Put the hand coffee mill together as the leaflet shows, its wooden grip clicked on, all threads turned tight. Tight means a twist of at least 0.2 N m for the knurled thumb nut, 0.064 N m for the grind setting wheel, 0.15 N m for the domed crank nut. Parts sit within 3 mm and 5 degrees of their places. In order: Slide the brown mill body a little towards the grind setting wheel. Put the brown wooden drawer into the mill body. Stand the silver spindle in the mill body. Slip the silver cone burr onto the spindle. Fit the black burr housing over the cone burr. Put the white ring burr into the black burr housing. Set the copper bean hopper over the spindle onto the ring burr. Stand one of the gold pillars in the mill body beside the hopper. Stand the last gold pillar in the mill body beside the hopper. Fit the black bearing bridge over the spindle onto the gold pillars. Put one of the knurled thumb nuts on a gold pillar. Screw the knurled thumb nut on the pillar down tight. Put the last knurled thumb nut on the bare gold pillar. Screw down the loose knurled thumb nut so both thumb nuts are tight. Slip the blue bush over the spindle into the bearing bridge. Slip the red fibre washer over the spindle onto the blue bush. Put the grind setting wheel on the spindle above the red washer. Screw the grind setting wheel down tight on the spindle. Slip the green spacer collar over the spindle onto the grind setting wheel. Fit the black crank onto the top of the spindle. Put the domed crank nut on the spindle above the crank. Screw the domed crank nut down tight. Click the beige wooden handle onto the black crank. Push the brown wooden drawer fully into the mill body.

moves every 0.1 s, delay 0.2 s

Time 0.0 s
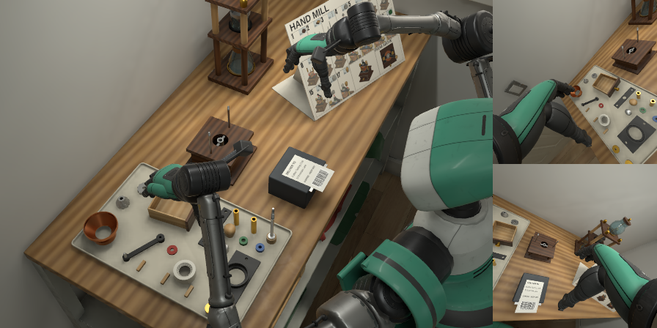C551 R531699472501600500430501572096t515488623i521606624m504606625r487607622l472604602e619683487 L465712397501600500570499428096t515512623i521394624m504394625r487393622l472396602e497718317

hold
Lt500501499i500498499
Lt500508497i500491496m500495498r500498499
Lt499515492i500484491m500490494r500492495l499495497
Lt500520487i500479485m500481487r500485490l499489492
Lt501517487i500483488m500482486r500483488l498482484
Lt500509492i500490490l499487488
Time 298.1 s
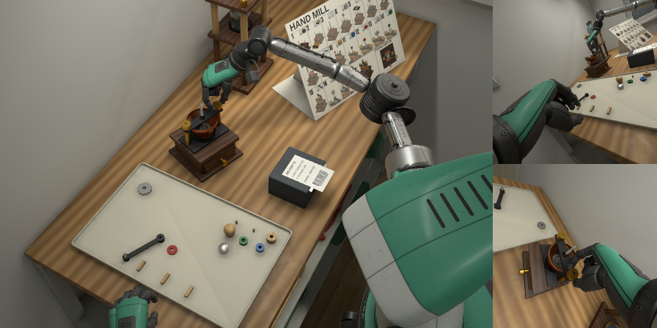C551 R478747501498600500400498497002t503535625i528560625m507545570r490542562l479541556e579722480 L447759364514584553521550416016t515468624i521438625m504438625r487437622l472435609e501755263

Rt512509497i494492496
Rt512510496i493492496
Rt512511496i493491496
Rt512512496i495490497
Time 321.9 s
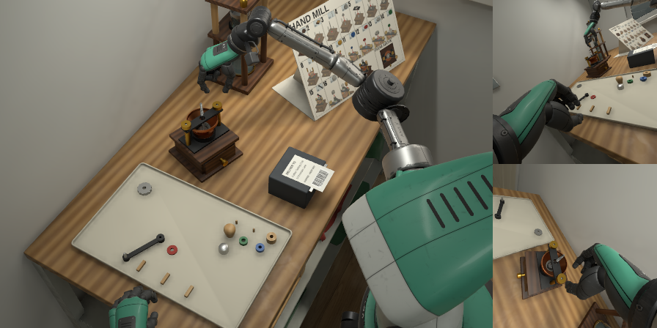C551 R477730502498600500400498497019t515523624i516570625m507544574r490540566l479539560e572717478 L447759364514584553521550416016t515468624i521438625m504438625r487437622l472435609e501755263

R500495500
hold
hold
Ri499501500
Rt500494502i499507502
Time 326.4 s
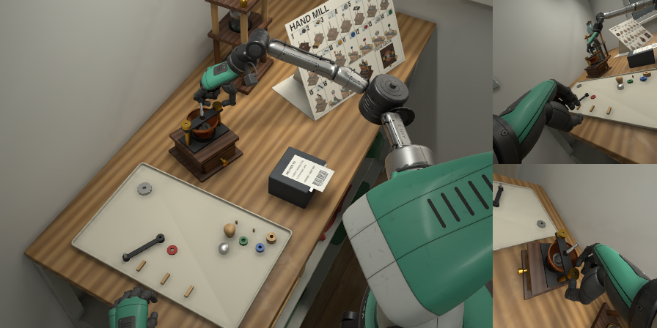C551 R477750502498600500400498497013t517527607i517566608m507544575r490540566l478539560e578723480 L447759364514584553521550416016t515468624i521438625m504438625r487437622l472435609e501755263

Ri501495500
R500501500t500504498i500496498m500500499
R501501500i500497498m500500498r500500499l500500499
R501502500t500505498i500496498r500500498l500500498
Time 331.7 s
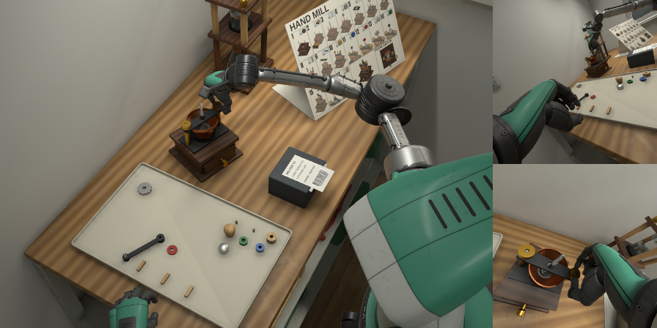C551 R478750501498600501448498585011t514529606i518564608m507545564r490543557l478541552e574722479 L447759364514583553521550416016t515468624i521438625m504438625r487437622l472435609e501755263

R500508501500512499500t511527485m500500499r500500499
R500508501500513499500
R500508501499513499500
R500508500499513499500
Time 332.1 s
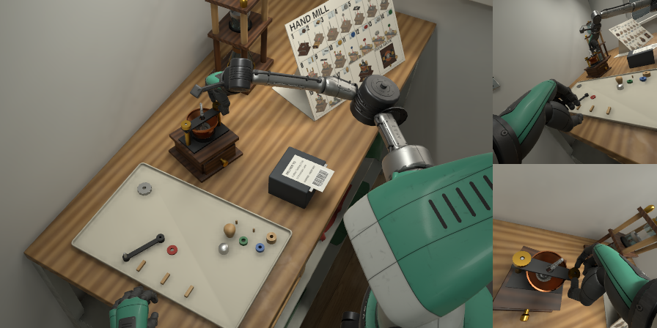C551 R478750502499600502461498592011t514529606i518564608m507545563r490543556l478541551e571722479 L447759364514584553521550416016t515468624i521438625m504438625r487437622l472435609e501755263

R500508500500510499500
hold
hold
R499501501500500500500
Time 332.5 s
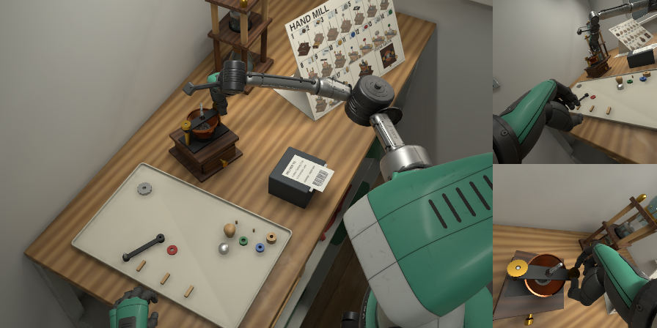C551 R478750502499600502472498596011t514529606i518564608m507545563r490543556l478541551e568722478 L447759364514584553521550416016t515468624i521438625m504438625r487437622l472435609e501755263

hold
hold
Rt511528484l500501499
R500500500500500500500
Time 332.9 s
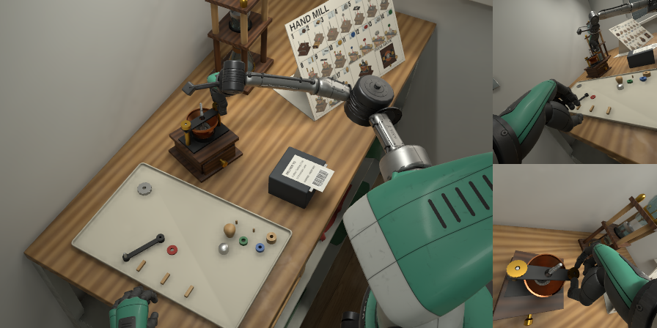C551 R478750502499600502471498596011t514529607i518564608m507545563r490543556l478541551e569722478 L447759364514584553521550416016t515468624i521438625m504438625r487437622l472435609e501755263

hold
hold
hold
Rt510527485
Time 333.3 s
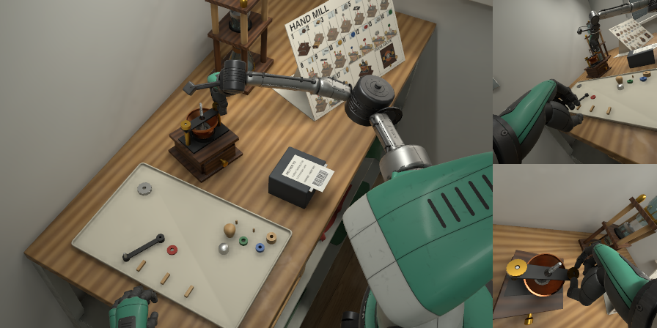C551 R478750502499600501470498595011t515529607i518564608m507545563r490543556l478542551e569722478 L447759364514584553521550416016t515468624i521438625m504438625r487437622l472435609e501755263

Rt505514494i502486493
Rt500499500i500499500
Ri500501500
Rt500498500i500502500
Rt500497500i500503500
Rt500496501i500504500
R500500500t500497500i499505500m500499505r500498503l500499501
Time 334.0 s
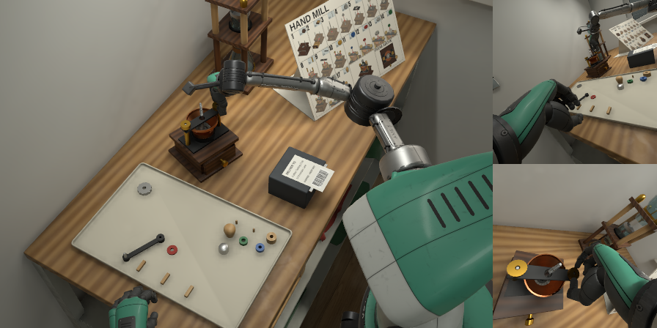C551 R478750502499600502471498596014t515527607i518566608m507545563r490543556l478542551e569722478 L447759364514584553521550416016t515468624i521438625m504438625r487437622l472435609e501755263

Rt501498499m500499506r500498506l501498505
Ri499502499m499500506r500498506l501497505
Rt502500499m499500506r500500503l501498505
Rt501500500m500500505r500500502l500500503
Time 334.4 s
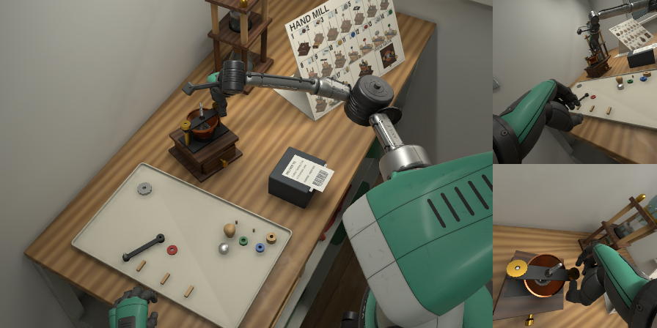C551 R478750502499600502471498596019t516523606i517570608m506544569r490540562l479539555e569722478 L447759364514584553521550416016t515468624i521438625m504438625r487437622l472435609e501755263

Rr500500502l500501503
Rm500500502l500500502
Rr500500502
Rr500500502
R500496500500502500500l501500501
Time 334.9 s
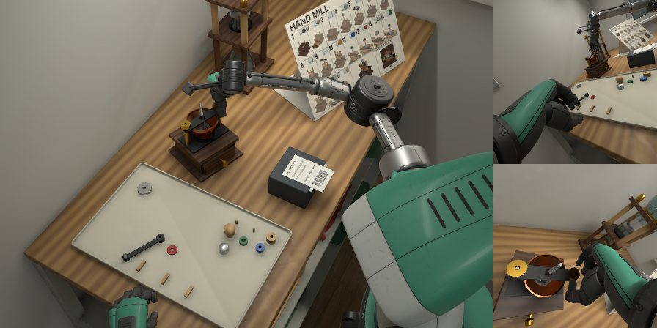C551 R478750502499600502471498596019t517523606i517570607m506544574r490540565l478539559e569722478 L447759364514584553521550416016t515468624i521438625m504438625r487437622l472435609e501755263

R499490499500503499500
R497482497500500499500
R494476494500494500500
R493477493500489500500
R493485493500485500500
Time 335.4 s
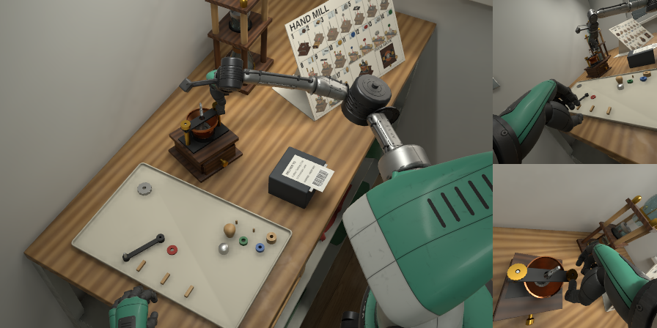C551 R477745501500600502471498596019t517523606i517570607m506544574r490540566l479539560e566720477 L447759364514584553521550416016t515468624i521438625m504438625r487437622l472435609e501755263

R494492494500482500500
R494494495500481500500
R493495494500481500500
R493495494500481500500
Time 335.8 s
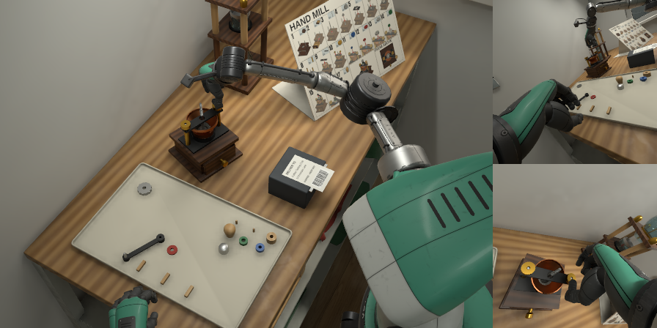C551 R474739498499600501448499585019t517523606i517570607m506544574r490540566l479539560e567719477 L447759364514584553521550416016t515468624i521438625m504438625r487437622l472435609e501755263

R493495493500481500500
R492496493500481500500
R492497492500481500500
R491497492500482500500
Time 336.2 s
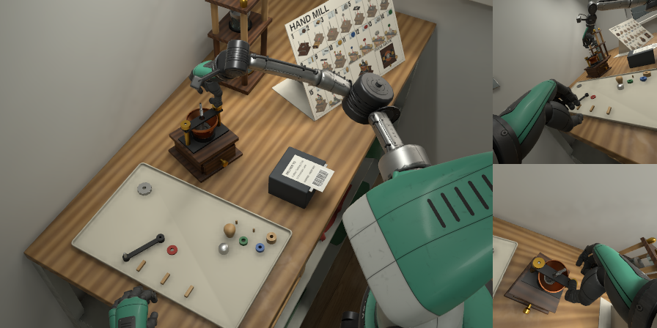C551 R470737495500600501427499568019t517523606i517570607m506544574r490540566l479539560e568720478 L447759364514584553521550416016t515468624i521438625m504438625r487437622l472435609e501755263

R491496492500482500500e497496499
R491496492500481500500
R492496492500481500500
R492498492500481499500
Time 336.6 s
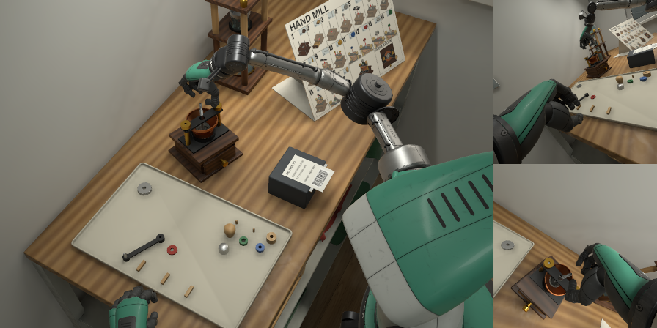C551 R466736492499600501411499547019t517523606i517570607m506544574r490540566l479539560e567719477 L447759364514584553521550416016t515468624i521438625m504438625r487437622l472435609e501754263

R492496492500481500500
R492496493499481500500
R492497493500482500500
R492498493500482500500
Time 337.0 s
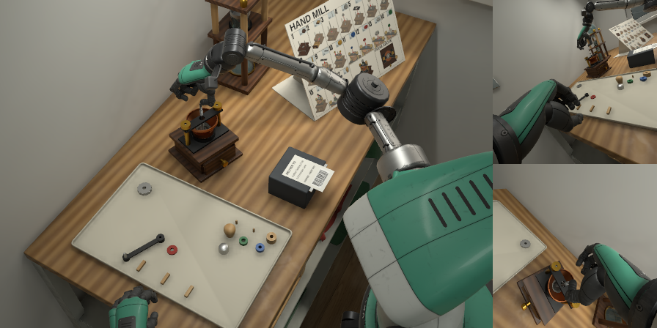C551 R464735489500600501403499524019t517523606i517570607m506544574r490540566l479539560e563719476 L447759364514584553521550416016t515468624i521438625m504438625r487437622l472435609e501754263

R493499493500481500500
R494501494500481499500
R493504494500482500500
R493509493500485500500
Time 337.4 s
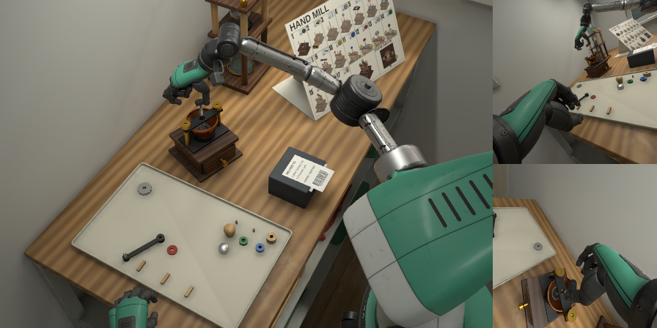C551 R460734487500600501400500498019t517523606i517570607m506544574r490540566l479539560e558719474 L447759364514584553521550416016t515468624i521438625m504438625r487437622l472435609e501754263

R494516494500490500500
R496523496e501505502
R499522499500499500500
R500515500
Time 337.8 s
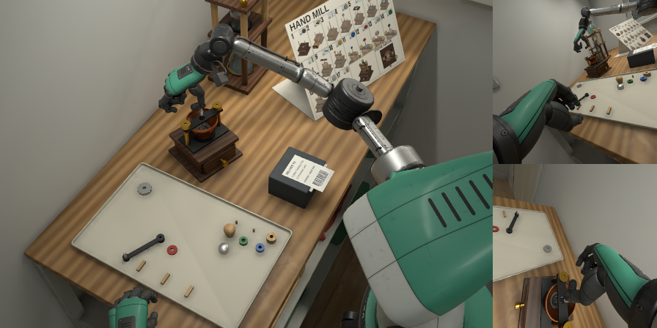C551 R457739484500600501402500479019t517523606i517570607m506544574r490540566l479539560e556721473 L447759364514584553521550416016t515468624i521438625m504438625r487437622l472435609e501755263

R500507500
hold
hold
hold
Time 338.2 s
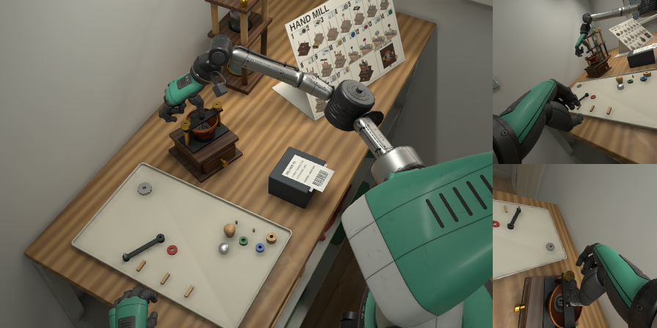C551 R457745484500600501402500479019t517523606i517570607m506544574r490540566l479539560e557722474 L447759364514584553521550416016t515468624i521438625m504438625r487437622l472435609e501755263

hold
R500502500499499500500
R500505501499498500500
R500507501
R500508501500498500500
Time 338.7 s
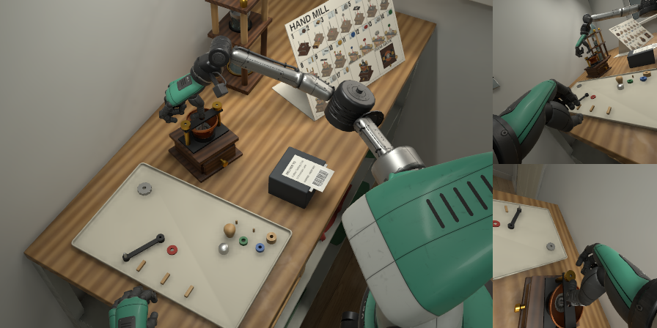C551 R457746484500600500403500477019t517523606i517570607m506544574r490540566l479539560e557723474 L447759364514584553521550416016t515468624i521438625m504438625r487437622l472435609e501755263

R500508500
R500506500
R501504500
R501502500
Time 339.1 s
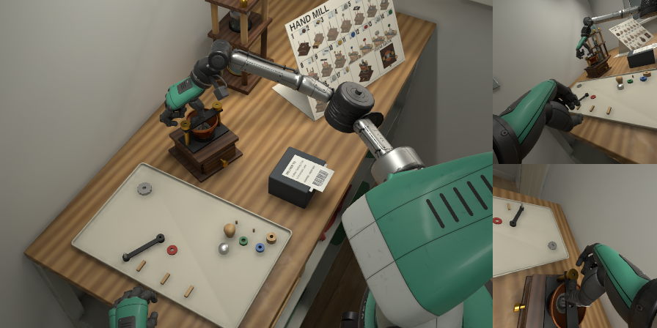C551 R457749484500600500403500476019t517523606i517570607m506544574r490540566l479539560e557724474 L447759364514584553521550416016t515468624i521438625m504438625r487437622l472435609e501755263

hold
R500500500
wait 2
Rt501505500i501495500
hold
Ri501495500
